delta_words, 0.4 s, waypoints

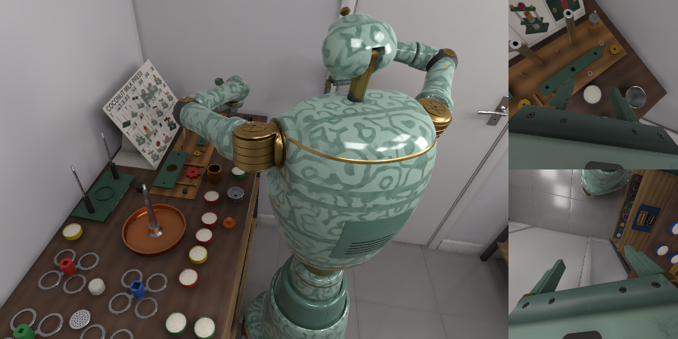R 345 609 1077, 0 100 0, -96 0 -28, 110. L -101 764 1199, -30 83 46, 84 1 54, 66. Base. Camera 892, 3 67 74, 100 -4 0

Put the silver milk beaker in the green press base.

R right 0 tipaway 0 L right 75 down 25 away 57 tipnear 3 cw 10 tipright 2 open 3 B500500500
